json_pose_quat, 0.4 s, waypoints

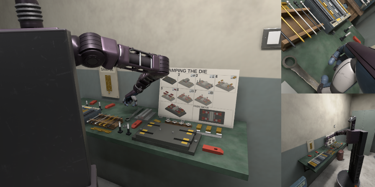R 450 -356 65, 0 0 -100, 56 83 1, 15, tips 14 20 91, 14 58 92, 6 37 62, -8 34 55, -18 33 50. Base. Camera -580 -175 469, 93 -23 -29, -25 -97 -5
{"arm": {"position": [0.450, -0.356, 0.065], "rotation": [0.000, 0.293, 0.956, 0.003], "gripper": 0.015, "thumb": [0.014, 0.020, 0.091], "index": [0.014, 0.058, 0.092], "middle": [0.006, 0.037, 0.062], "ring": [-0.008, 0.034, 0.055], "little": [-0.018, 0.033, 0.050]}, "base": [0.000, 0.000, 0.000]}

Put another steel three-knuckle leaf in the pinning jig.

{"arm": {"position": [0.449, -0.354, 0.066], "rotation": [0.001, 0.293, 0.956, 0.002], "index": [0.015, 0.058, 0.091], "ring": [-0.008, 0.034, 0.056], "little": [-0.018, 0.033, 0.049]}, "base": [-0.055, -0.039, -0.058]}
